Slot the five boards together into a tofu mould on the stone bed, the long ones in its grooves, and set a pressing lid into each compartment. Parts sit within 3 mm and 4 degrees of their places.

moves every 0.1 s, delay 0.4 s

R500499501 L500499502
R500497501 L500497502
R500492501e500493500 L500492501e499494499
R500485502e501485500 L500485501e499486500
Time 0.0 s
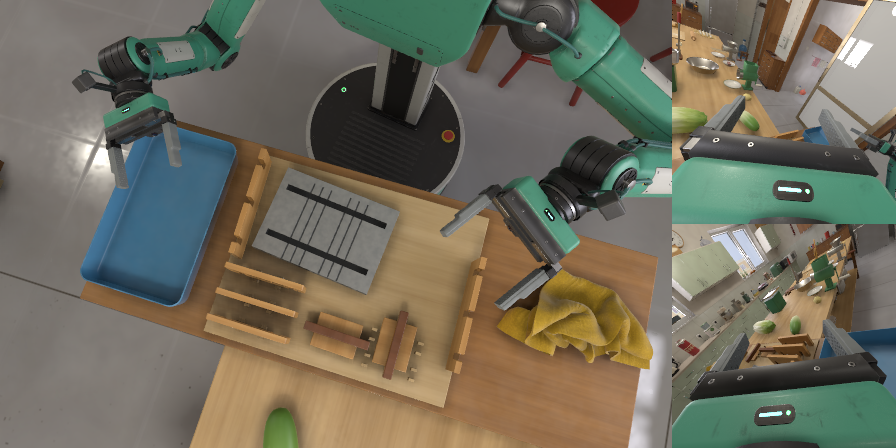C577 R416695316524507403410538480110e421763426 L542657269422507438438478576110e663701322

R500478502e500479500 L500477502e499479499
R500474502e498477497 L500473502e498478497
R499473501e497476497 L500473501e498478497
R499474501e498476498 L500475501e498479498
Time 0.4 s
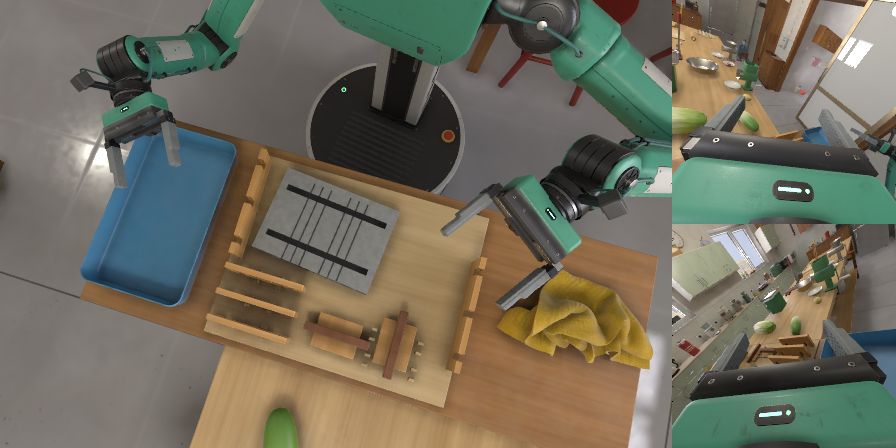C577 R416693316524507403410538480110e421762425 L542655269422507438438477576110e663700322

R500477501e500478499 L500477502e499479499
R501477501e501478499 L500477502e499479499
R500478502e501478500 L500477502e499479499
R500477502e500477500 L500476501e499479499
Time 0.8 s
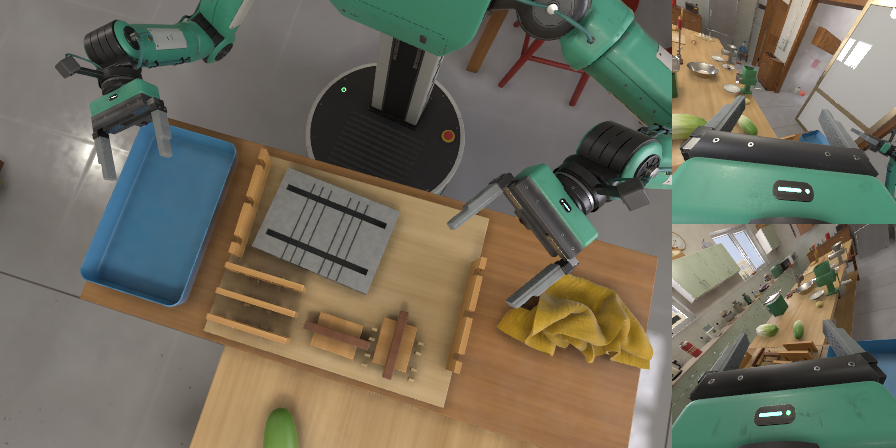C577 R416683316524507403410538480110e420753425 L542645269422507438438478576110e662691321

R500478501e500478500 L500477501e499479499
R500478501e500479499 L500478502e499480500
R500478501e500479499 L501478502e499480500
R500481502e502480501 L501481502e500481501
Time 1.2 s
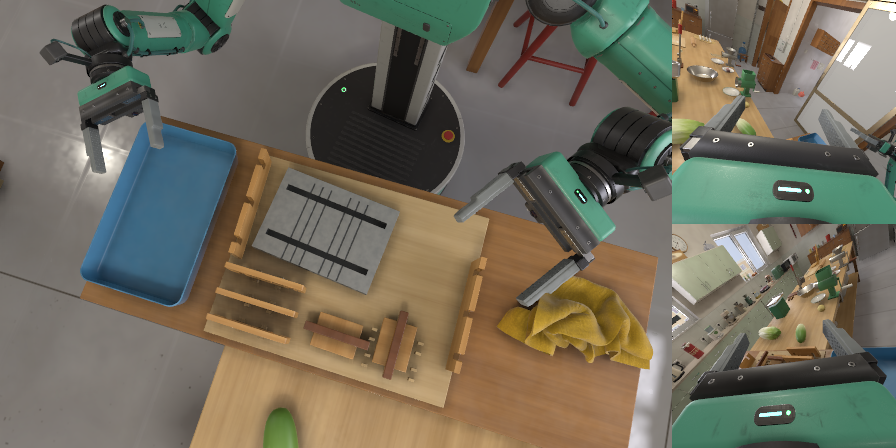C577 R416673316524507403410538480110e420743425 L542635269422507438438477576110e662681321

R500487502e504484503 L500488501e501485502
L500495502
hold
hold
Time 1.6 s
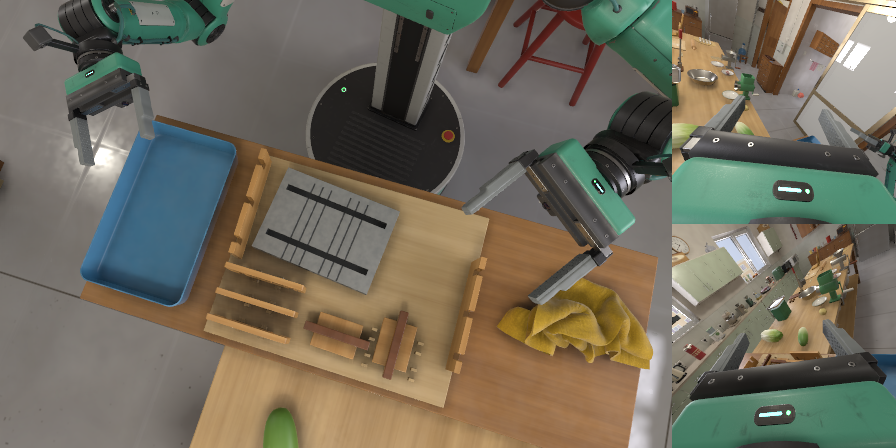C577 R416664316524507403410538480110e420734425 L543626269422507438438477576110e662672321

hold
hold
L502508501
L504519500500499499490
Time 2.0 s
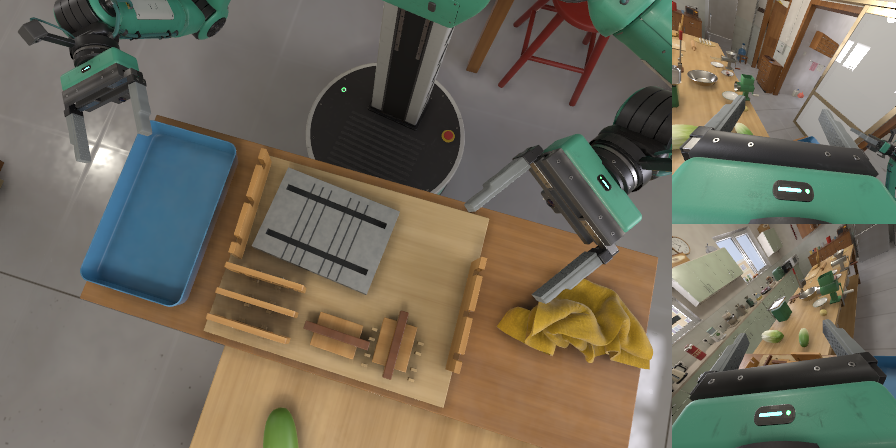C577 R416662316524507403410538480110e421730426 L543625269422507438438477576110e663668322

L506534498502498497500e509508515
R500499501 L509544497504496496481e508512517
L511552496507494493500e507513516
L511555496508493490486e504511512
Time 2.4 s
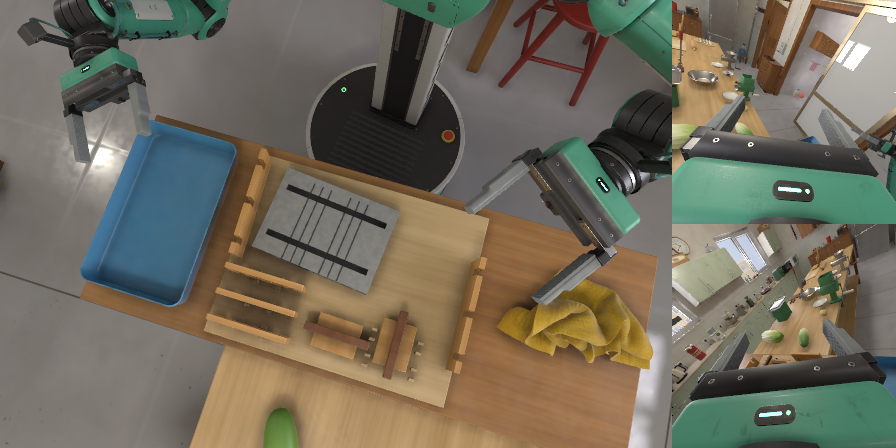C577 R416662316524507403410538480110e421730426 L543627269422507438438478575110e664668323

L511556496509492489500e502509508
L512556497510491489486e501508506
L512557497510491488500e501507504
L512556497510492488487e499508502
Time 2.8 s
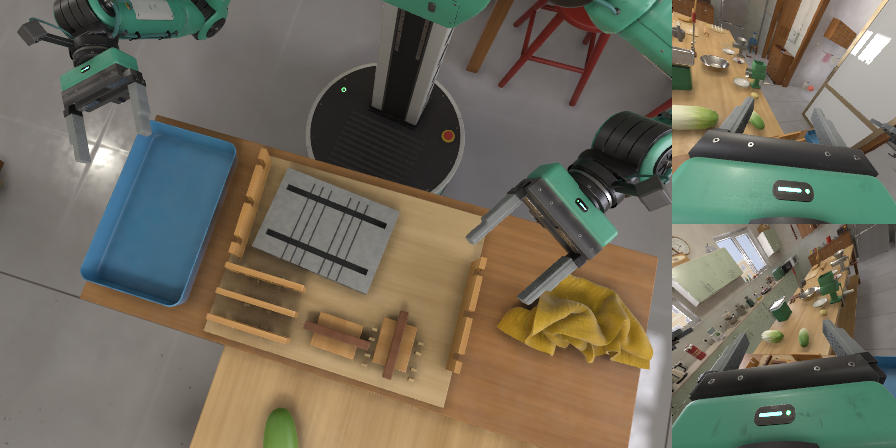C577 R416662316524507403410538480110e421730426 L547646267427518434432478570076e667672330

L513557496510491488500e497511500
L513557496510491489492e494515499
L513556497510491489500e491518498
L512555498510492489500e489520498
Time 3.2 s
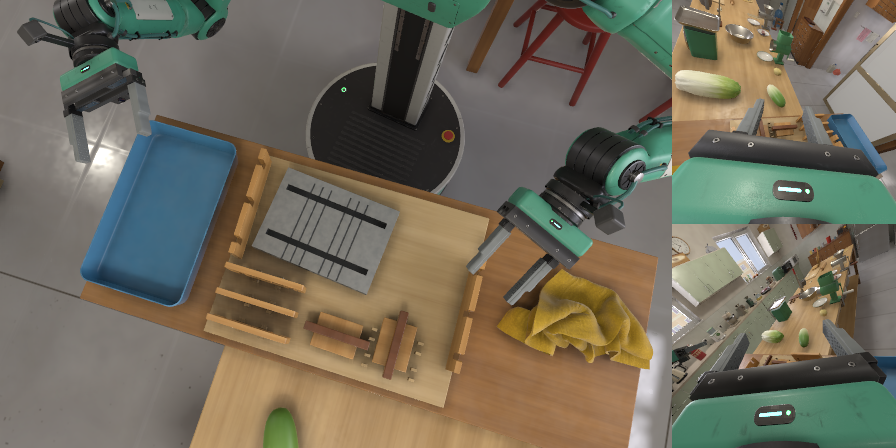C577 R416662316524507403410538480110e421730425 L551670265440538430421481558048e668676334

L513555498509492488500e488522498
L513556498509491488500e486524497
L512554498509492489500e486524498
L511552497508493491500e486523500
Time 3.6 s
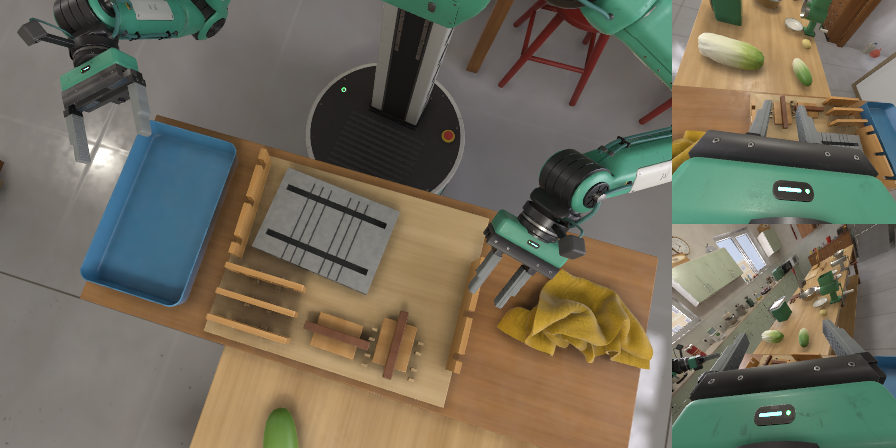C577 R416662316524507403410538480110e421730425 L557694263456556430412487545036e666682334

L510547498506495493500e490520503
L508539498504496496500
L505527499502498498500
L502516499
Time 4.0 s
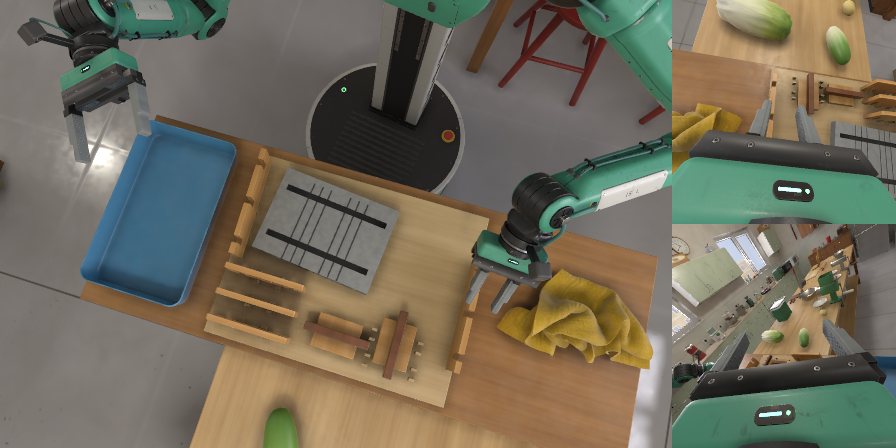C577 R416662316524507403410538480110e421730425 L562718261474571434406497534036e661691334

L500507500
L500502500
hold
hold
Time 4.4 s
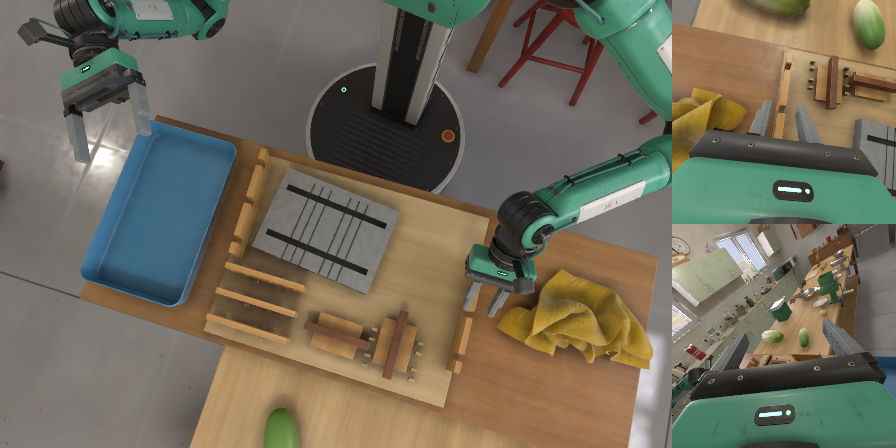C577 R416662316524507403410538480110e421730425 L565733260481575437404500529036e659697335

L500499501
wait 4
L500498502
hold
L500498502
hold
hold
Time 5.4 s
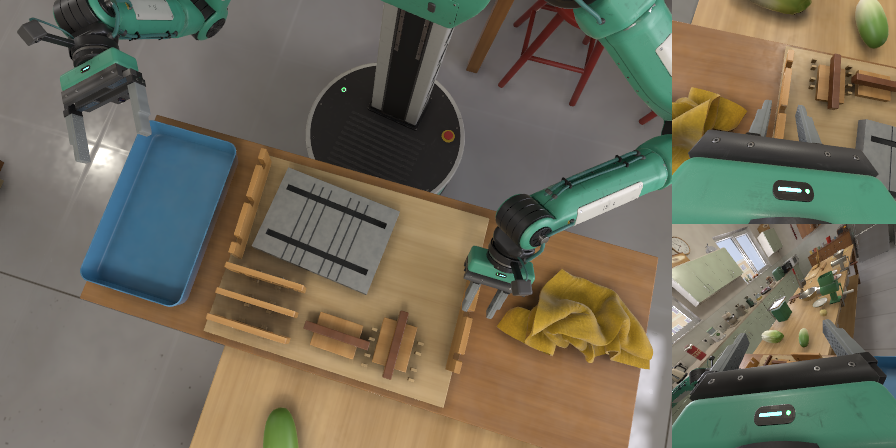C577 R416662316524507403410538480110e421730425 L565734260481575437404500529036e658698336

L499505498
L497512495
L496519493
L496522494501499500500
L499520496
L499517499e494511505
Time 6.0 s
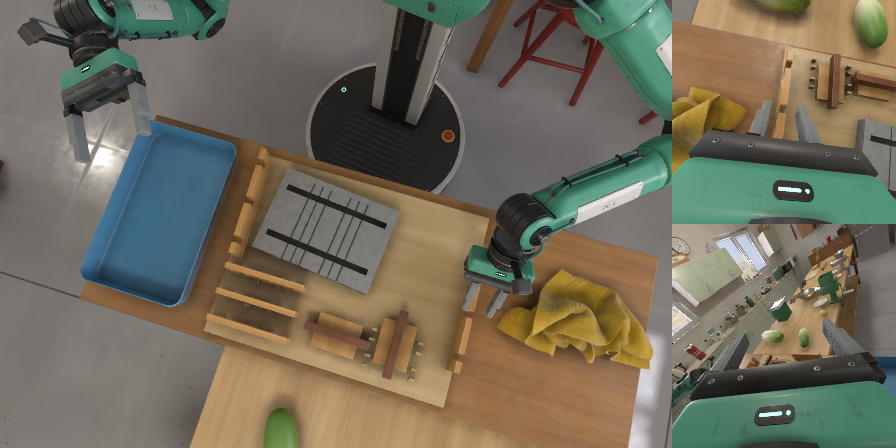C577 R416662316524507403410538480110e421730425 L565735260481575437404501529036e658698336

L500513501
L500508502
L500504501
L500501501
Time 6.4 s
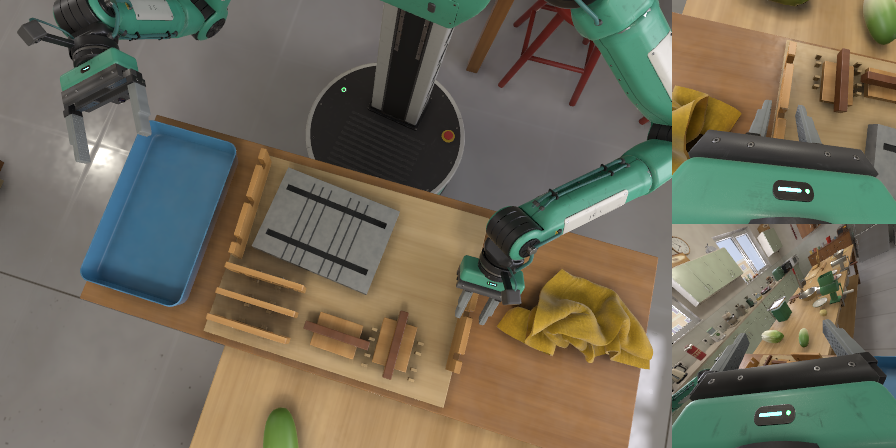C577 R416662316524507403410538480110e421730425 L563744257482576437404500528036e655703336

hold
hold
hold
L501499501500500500464
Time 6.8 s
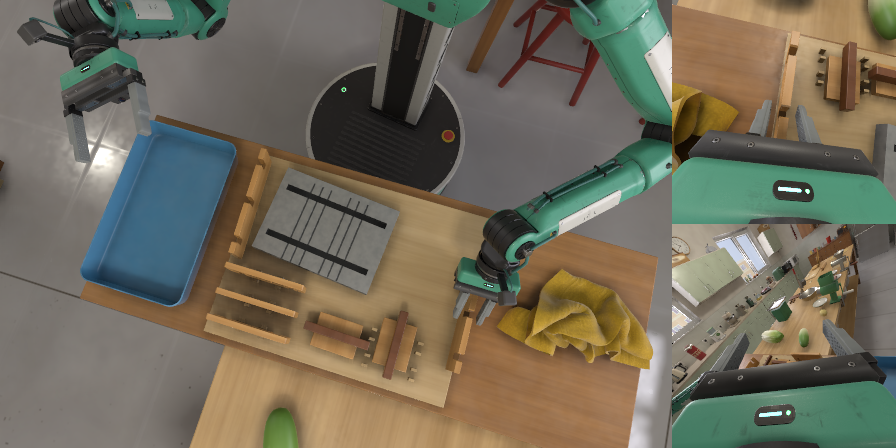C577 R416662316524507403410538480110e421730426 L563748257482576437404500529036e654705338

hold
L500499501
hold
L500494501
L500484501
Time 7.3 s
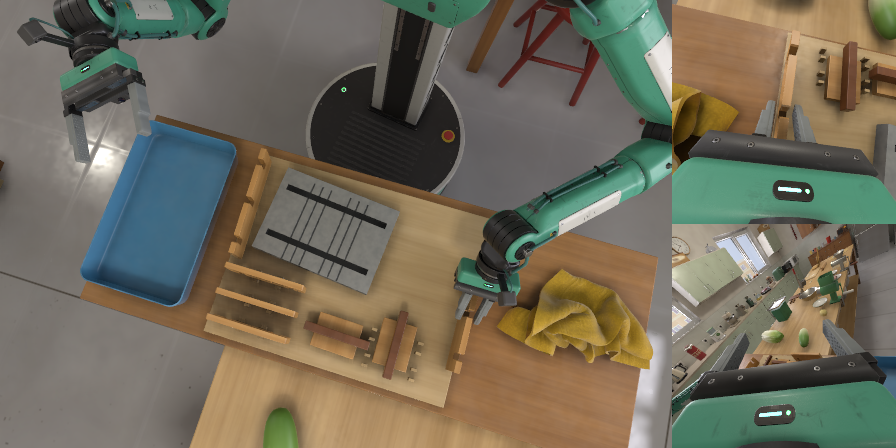C577 R416662316524507403410538480110e421730426 L563748257482576437404500529016e654705338

L495473505499503500500
L486465513499507500500
L478466519500512500500e499492490
L473476522500516500500
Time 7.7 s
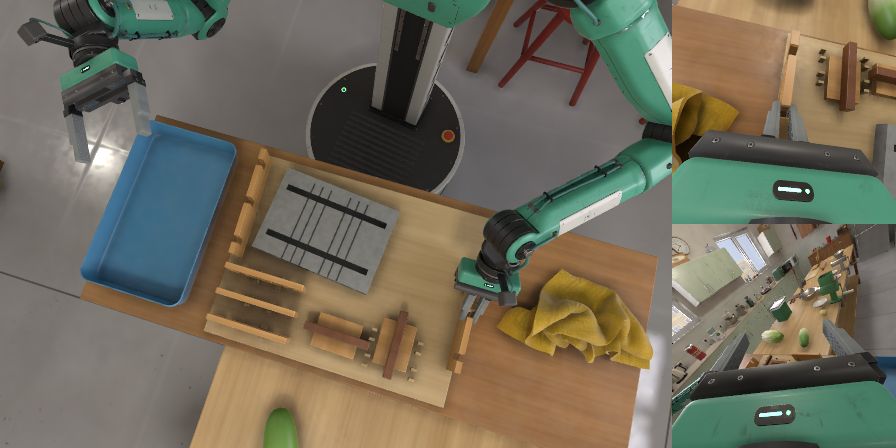C577 R416662316524507403410538480110e421730426 L563747257482576438404500528012e654704337

L472485523500518500500
L473491523500519499500
L475494522500520499500
L474495523500520500500
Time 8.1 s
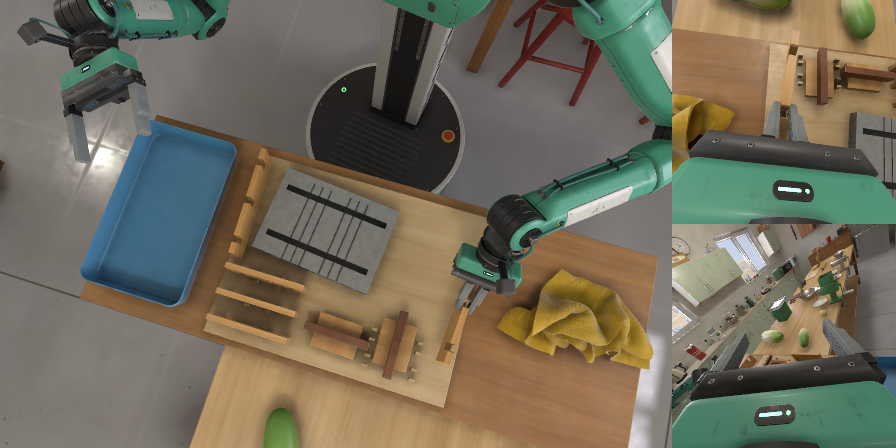C577 R416662316524507403410538480110e421730426 L557734262474576440408501540012e655700334

L474496523500520500500e495500494
L475498523500519500500
L475498523500519500500
L475499523500520500500
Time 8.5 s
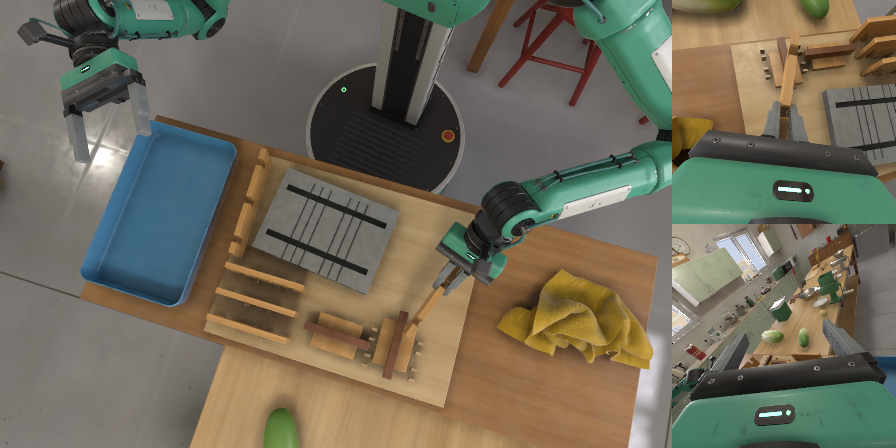C577 R416662316524507403410538480110e421730426 L546731271460576449423502564012e655698331

L475499523500520500500
L476500523500519499500
L477499522501518499500e488497484
L478499521501517500500e490489480
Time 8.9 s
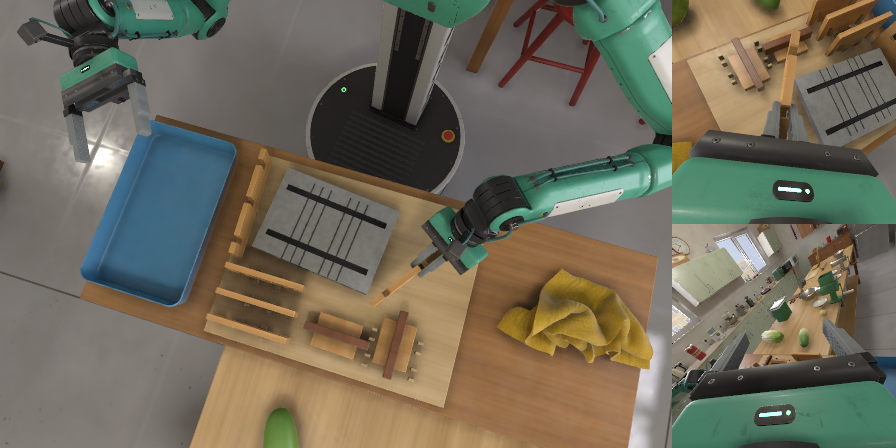C577 R416662316524507403410538480110e421730426 L535731280448577462443502582012e653698328

L480499519500516500500e493473472
L484500517500514500500e493463468
L486499515500512500500e492457467
L488500514500511500500e489456469
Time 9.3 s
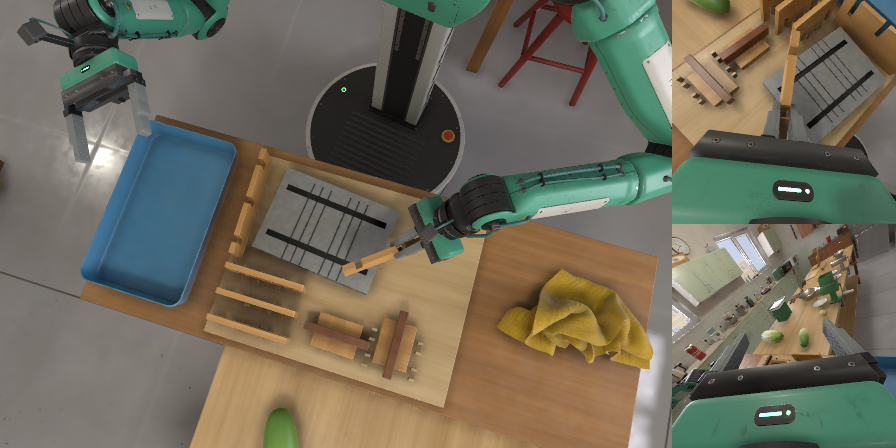C577 R416662316524507403410538480110e421730426 L525731290441577478468502595012e648698323

L488499514500511499500e485454469
L488500513501511499500e481454470
L488500513501510499500e476450470
L489500513500510500500e473449473
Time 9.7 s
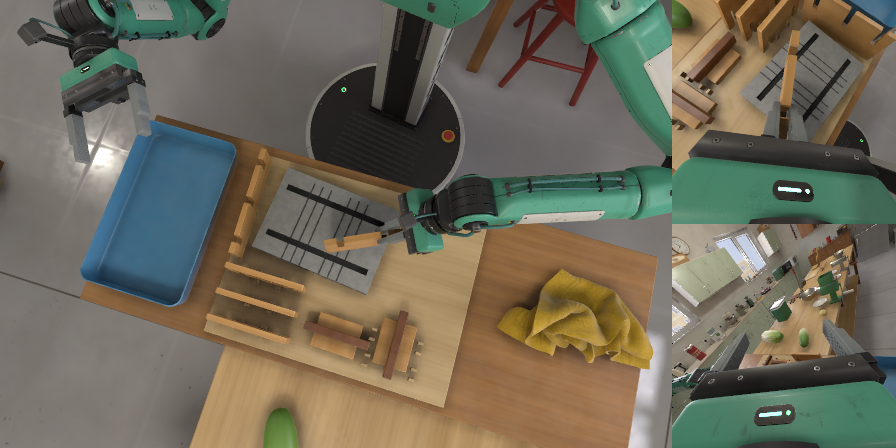C577 R416662316524507403410538480110e421730426 L518731296437577490486502599012e645684311

L488500515500511500500e465443473
Re500500499 L486501517500513499500e452437473
L485501516500513498500e440433476
L482501519500515498500e423426481
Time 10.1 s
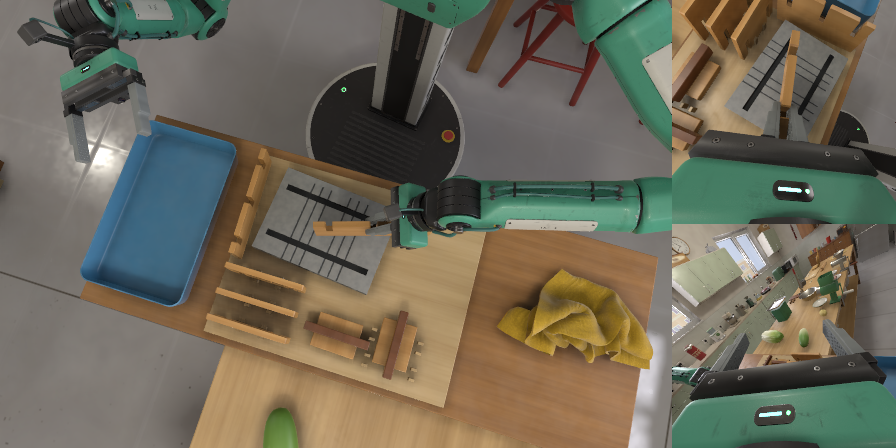C577 R416662316524507403410538480110e421730426 L513732301437578500501501600012e638665299

L478502524500516499500e407429490
L475504526499515499500e411449497
L474507527500511499500e437483499
L480509521500506500500e465505497
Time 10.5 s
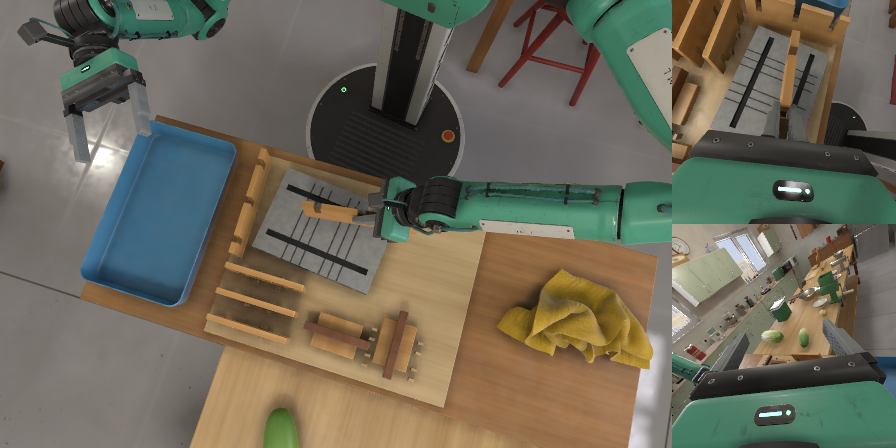C577 R416662316524507403409538480110e421730426 L506732307438578512520501598012e619641289

L492511511e486514496
L500510504e496511497
L501505501500500500500e496505499
Le496499500
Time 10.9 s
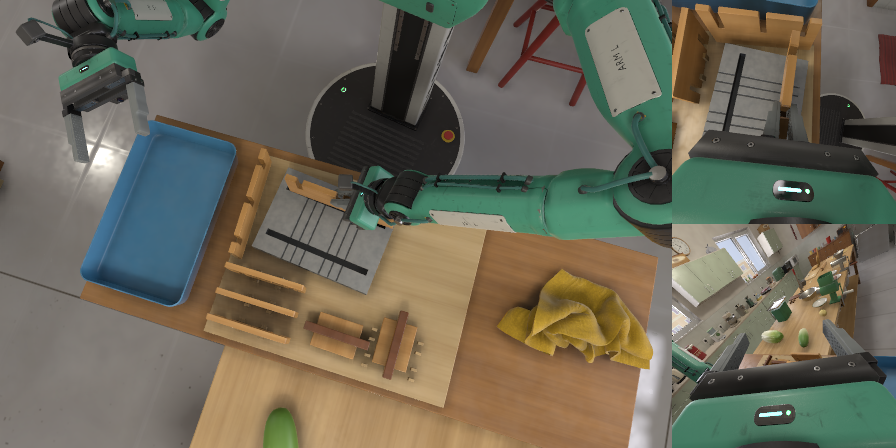C577 R415663316524507403410538480110e421730425 L495734317443579523538500593012e588621286

hold
hold
hold
hold
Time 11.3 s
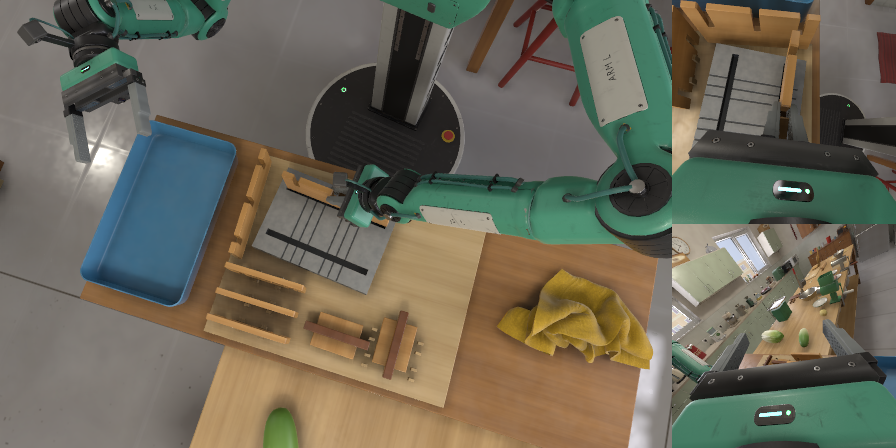C577 R416662316524507403410538480110e421730426 L494738319443579524539501592012e585626285

hold
hold
L502500502
hold
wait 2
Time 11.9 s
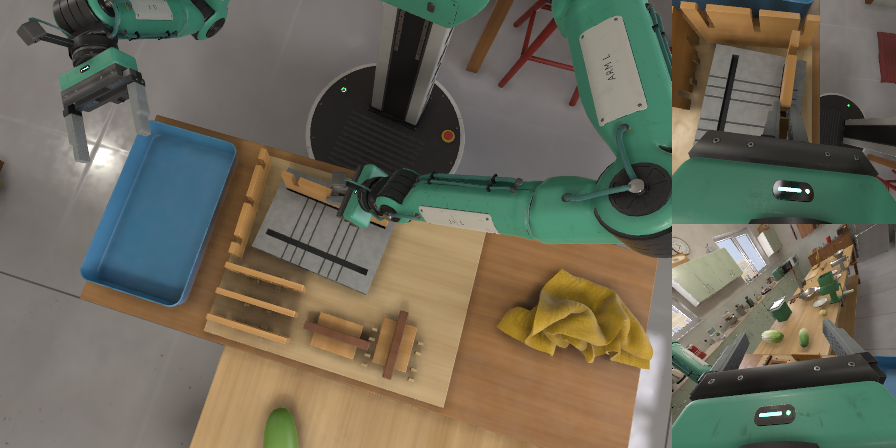C577 R416662316524507403410538480110e421730426 L494738319443579523539501592012e585626285

L501501500e492495501
L502502499e492494501
L501503499e494497500
L501504500e495502500
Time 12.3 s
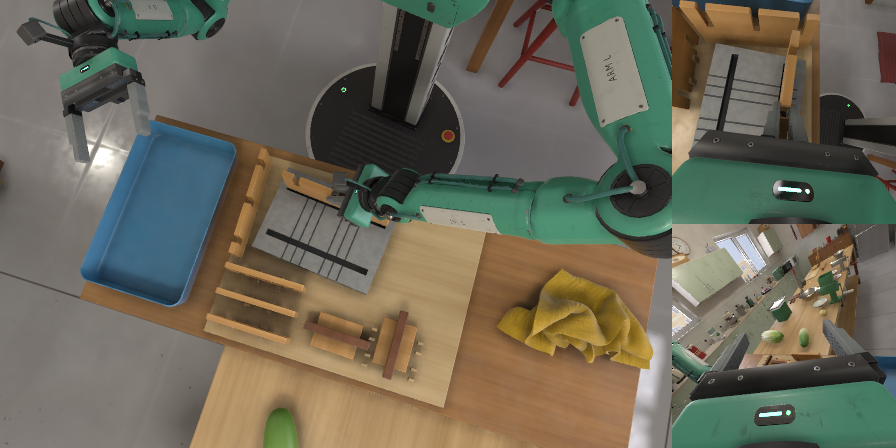C577 R416662316524507403410538480110e421730426 L495738319443579523539501592012e586627285

L501506501e496505499
L501506502e496506499
L499504502e497506499
L497502503500499501500e498506499
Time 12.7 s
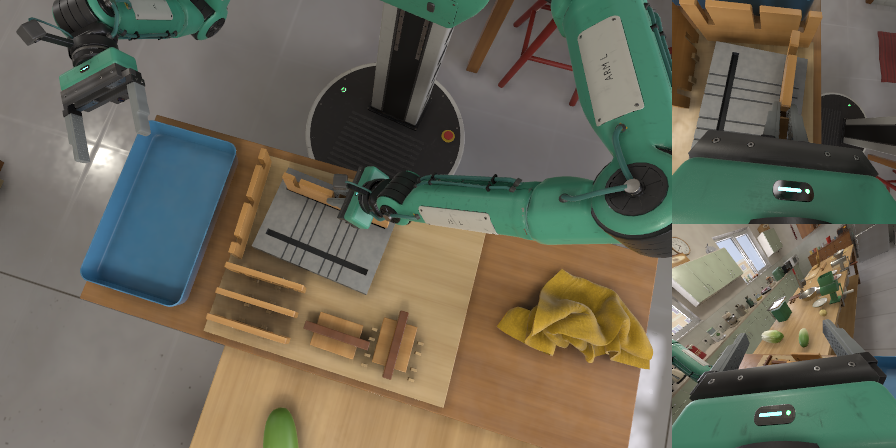C577 R416662316524507403410538480110e421730426 L495739318443579524539501592012e585626285

L498501502501499502500e500506499
L501502502501500502500
L502503500501500503500
L502503500501500503500
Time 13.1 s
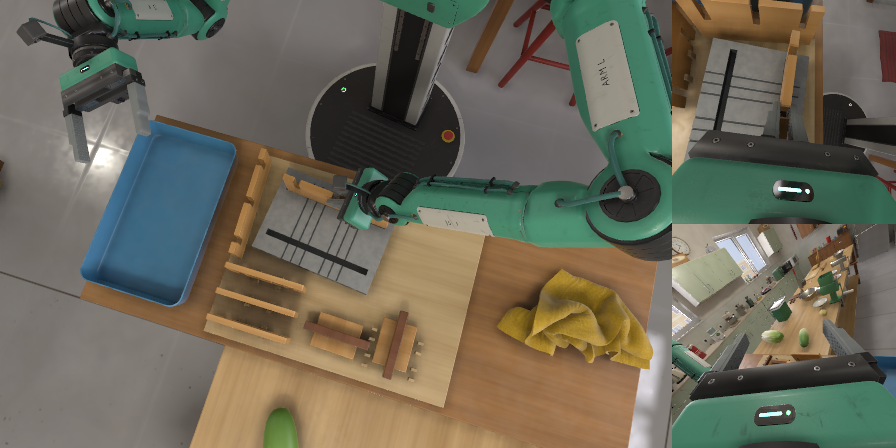C577 R416662316524507403410538480110e421730426 L494742319443579523539501592012e585629284

L502503500
L502503501
hold
hold
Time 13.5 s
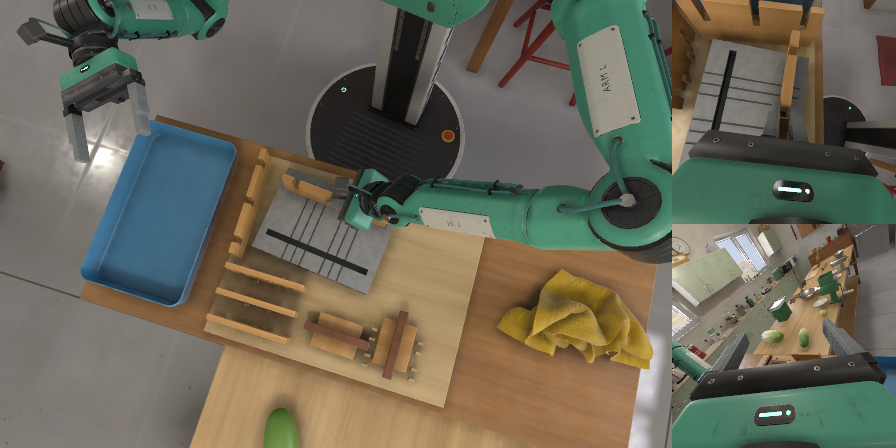C577 R416662316524507403410538480110e421730426 L494743319440576524538501592012e587633284

hold
L501502501500500500522
hold
hold
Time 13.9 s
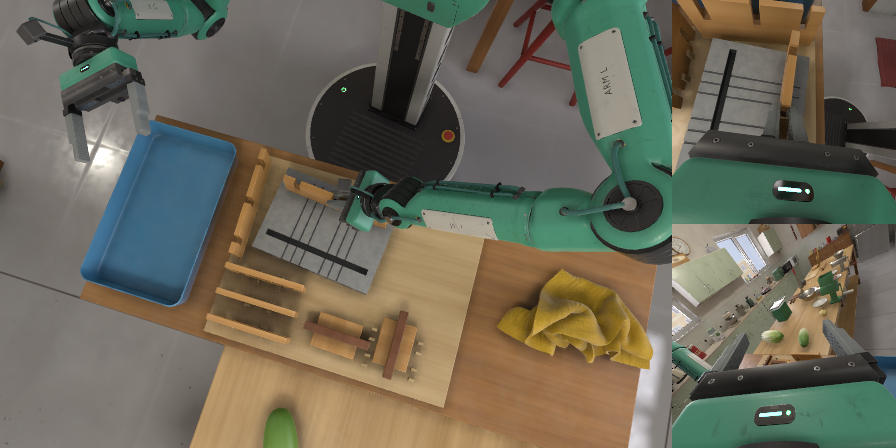C577 R416662316524507403410538480110e421730426 L495744319439576524538501592012e588635284

hold
hold
hold
hold
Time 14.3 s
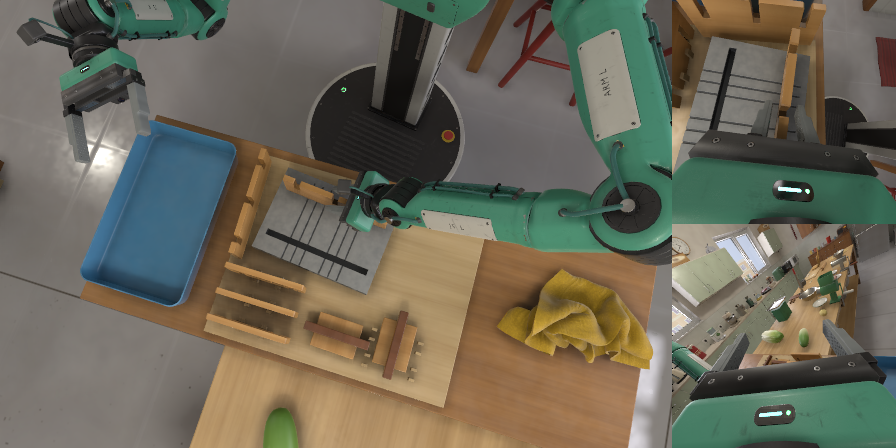C577 R416662316524507403410538480110e421730426 L495745318440576524538501592034e588636284

L501499501
L503494501
L505484500
L502474498500497500500
L494469498500491500500
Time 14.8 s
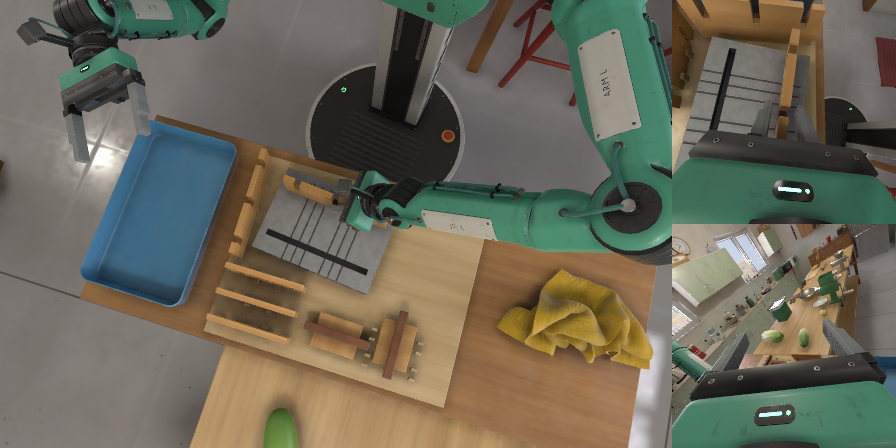C577 R416662316524507403410538480110e421730426 L495745319439576524538501592034e588636284

L487475501500486500500e522514499
L482485501500482500500e522539497
L481494500500480501500e516550497
Re500500498 L482498499499480501500e506550499
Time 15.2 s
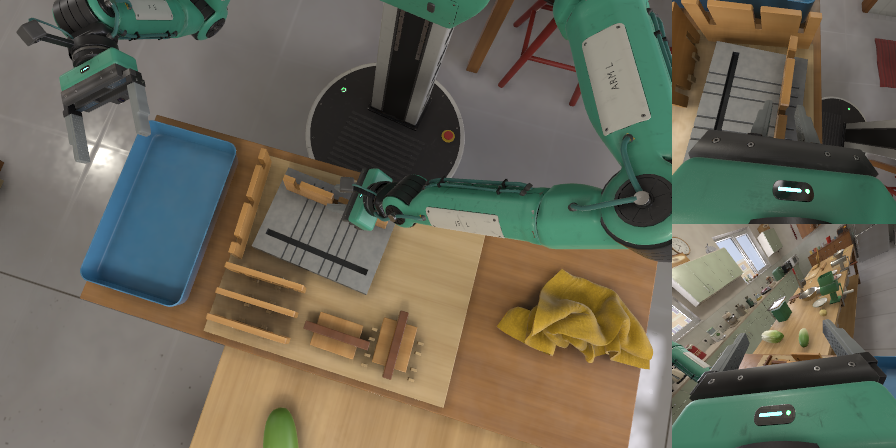C577 R416662316524507403410538480110e421730426 L495739318439576524537501593034e590630284

L482498499499480501500e498544500
L482498500500479501500
L483499501500479501500
L483501501499480501500
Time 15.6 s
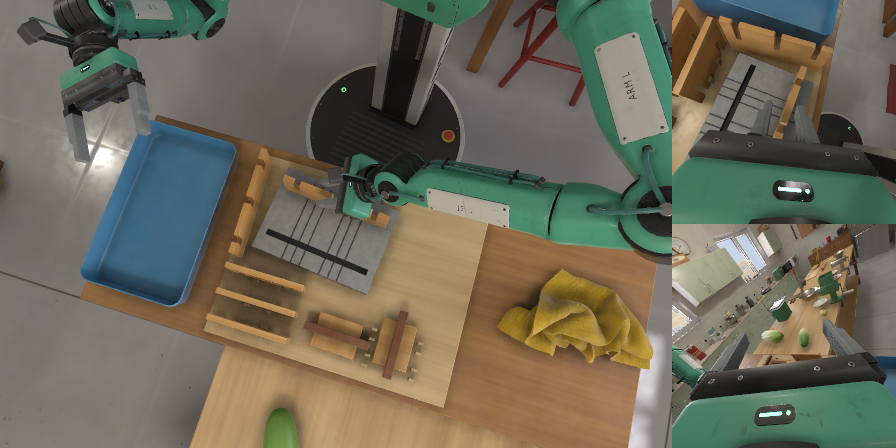C577 R416662316524507403410538480110e421731426 L489732318435576509514501599034e598642284

L483501501499480501500
L483501500499480500500
L484501501500480500500
L484501501500480501500
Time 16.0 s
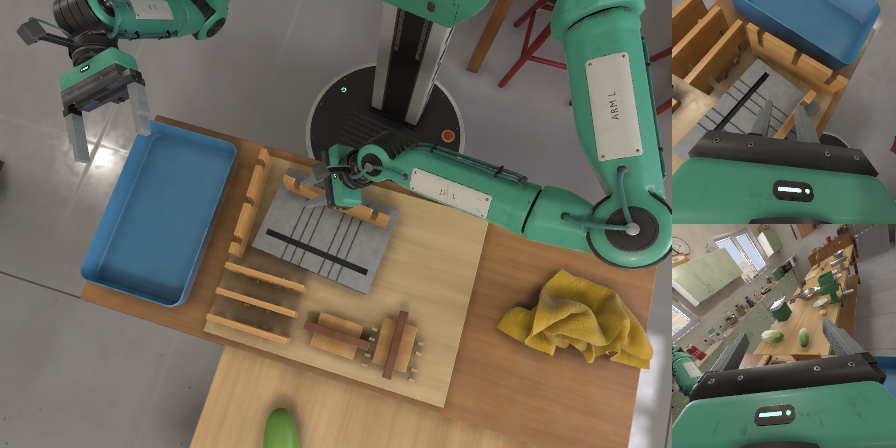C577 R416662316524507403410538480110e421730426 L481732317435575489484501599034e594659284

L485501500499480501503
L485502501499479500500
L485501501499479500500
L485501502499480500500
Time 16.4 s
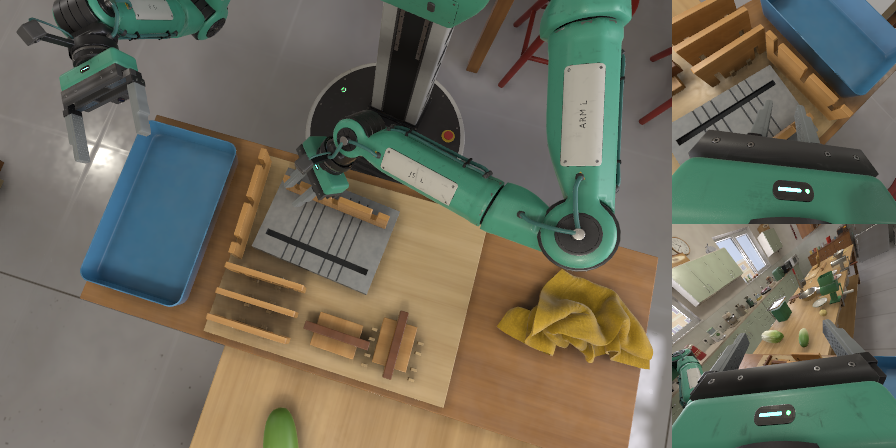C577 R416662316524507403410538480110e421730426 L474732317441575470456501590034e582669286

L486501501500480501500
L486502501500480501500
L486501501499480500500
L486502502499480500500
